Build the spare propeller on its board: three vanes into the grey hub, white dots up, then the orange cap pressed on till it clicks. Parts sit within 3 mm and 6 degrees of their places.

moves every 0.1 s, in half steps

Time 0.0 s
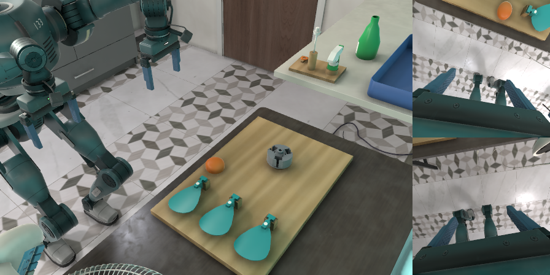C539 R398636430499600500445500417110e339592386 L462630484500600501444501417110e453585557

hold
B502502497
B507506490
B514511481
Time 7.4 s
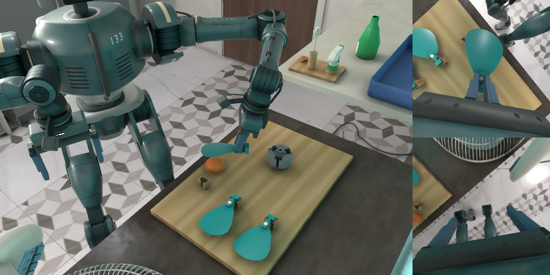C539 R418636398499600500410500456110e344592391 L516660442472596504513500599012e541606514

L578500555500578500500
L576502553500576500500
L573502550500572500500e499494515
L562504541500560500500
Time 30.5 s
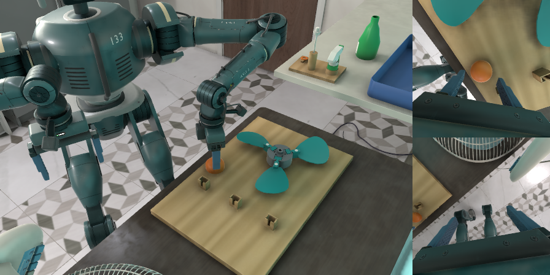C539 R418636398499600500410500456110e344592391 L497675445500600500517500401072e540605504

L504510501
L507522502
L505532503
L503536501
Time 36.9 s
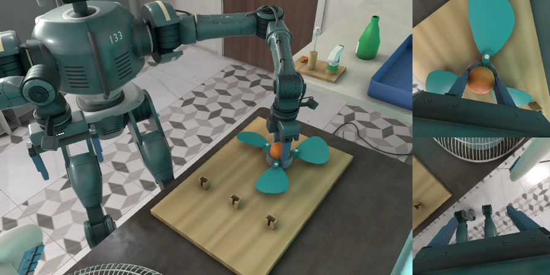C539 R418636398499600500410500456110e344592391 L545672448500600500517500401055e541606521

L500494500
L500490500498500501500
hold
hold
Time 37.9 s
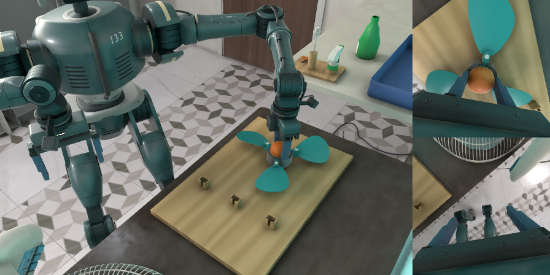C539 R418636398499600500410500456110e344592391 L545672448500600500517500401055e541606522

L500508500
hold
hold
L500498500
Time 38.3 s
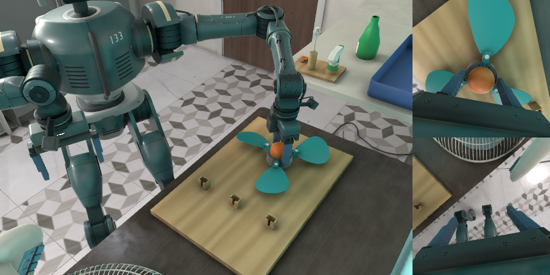C539 R418636398499600500410500456110e344592391 L545672448500600500517500401072e541606522

L500490500
L500478500
L500456500
L499436503
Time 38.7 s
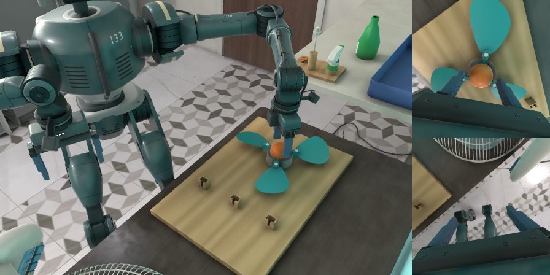C539 R418636398499600500410500456110e344592391 L545665448500600500517500401072e541605522

L492420515
L486416530
L479424545
L473438555
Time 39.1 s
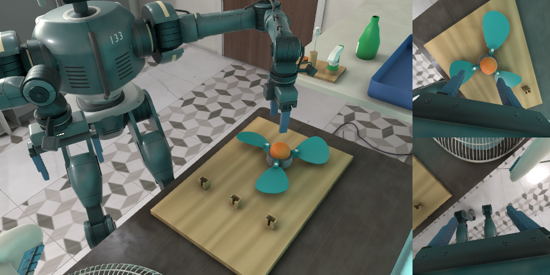C539 R418636398499600500410500456110e344592391 L541648455500600499517499401072e540603528

L477452552
L480464542
L486478528
L493486517
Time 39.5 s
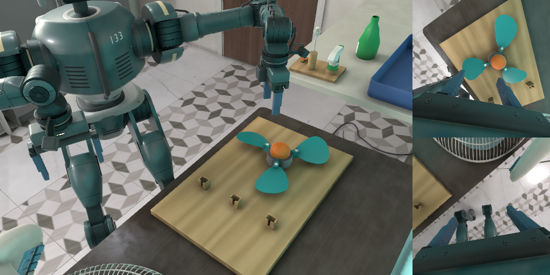C539 R418636398499600500410500456110e344592391 L538641463500600499517499401072e538603536

L496494508
hold
hold
hold
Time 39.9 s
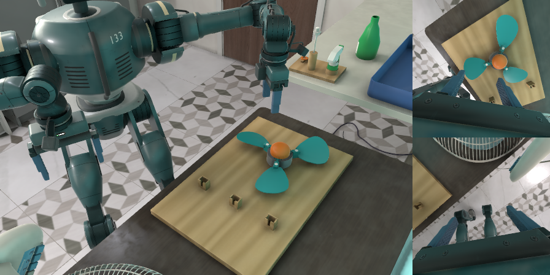C539 R418636398499600500410500456110e344592391 L537641464500600500517500401072e538603536

hold
hold
hold
hold
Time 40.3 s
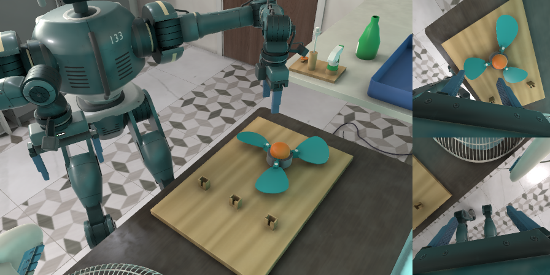C539 R418636398499600500410500456110e344592391 L537641464500600500517500401072e538603536

done
